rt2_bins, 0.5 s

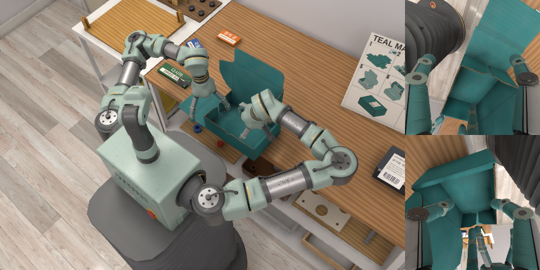R 404 -59 127, 12 39 -91, -70 68 20, 76, tips 0 -46 146, 40 23 147, -40 23 147. L 385 120 112, 0 -10 -99, 59 81 -8, 142, tips 0 82 147, 71 -41 147, -70 -41 147. Base. Camera -248 -616 1346, 35 45 -83, 67 -74 -12

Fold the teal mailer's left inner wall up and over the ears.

0 139 149 98 71 145 140 119 128 128 128 128 128 128 129 128 128 97 169 139 75 120 79 0 128 129 127 128 128 128 128 128 128 128 128 128
